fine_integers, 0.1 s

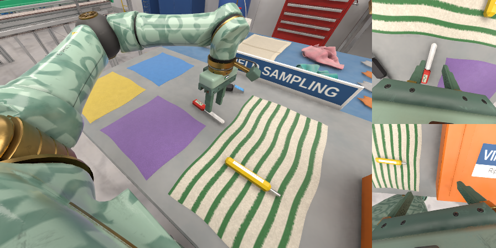R 381 -191 213, 0 0 -100, 34 -94 0, 110. L 522 214 67, 0 -1 -100, -99 11 0, 42. Base. Head 40 49. Camera 190 51 380, 50 43 -75, 65 -76 0
38077,-19116,21286,-30922,-5351,16,11000,52238,21379,6727,20889,-23363,160,4224,0,0,0,7013,8486

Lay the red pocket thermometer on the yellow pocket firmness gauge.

38072,-19133,21285,-30925,-5351,18,11000,53398,23406,6017,20773,-23564,165,4224,1,0,0,6992,8479
